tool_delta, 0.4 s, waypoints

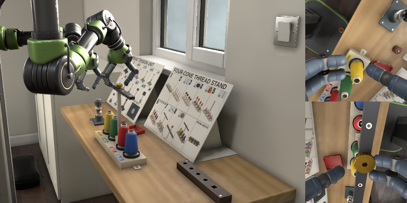R -114 273 1183, 0 100 0, -82 0 -58, 36, tips 0 -25 129, 12 31 133, -12 25 131. L -254 322 1330, 0 100 0, 63 0 78, 27, tips 0 23 129, 12 -21 130, -12 -21 130. Base. Camera 513, 0 27 96, 100 -1 0

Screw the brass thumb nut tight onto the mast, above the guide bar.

R509512501500500501495t500500499i500490497m500498499 L501501501500500500501t500500500i500500500m500501500 B500500501
